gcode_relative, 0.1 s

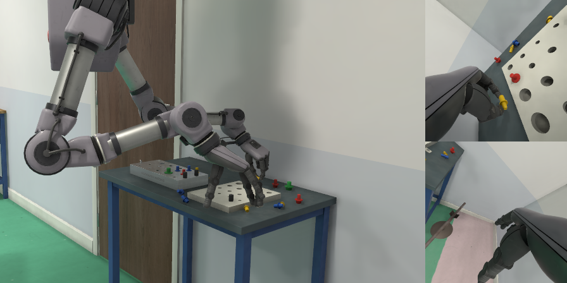R 335 -329 158, 1 -19 -98, 100 8 -1, 96, tips 15 -12 123, 26 105 124, 5 106 125, -16 106 122, -40 102 103. L 603 306 49, 23 11 -97, -62 78 -5, 6, tips 14 -31 124, 22 -60 125, 5 -44 67, -11 -40 59, -27 -37 54. Base. Camera 64 -1371 500, 20 96 -18, 98 -20 3

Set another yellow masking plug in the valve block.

T2 G91 G1 X0.0 Y0.0 Z0.0 A0.0 B0.0 C0.0 S0.0
T2 M100 (middle) 0.0 0.0 -1.0
T2 M100 (ring) 0.0 -0.5 -0.9
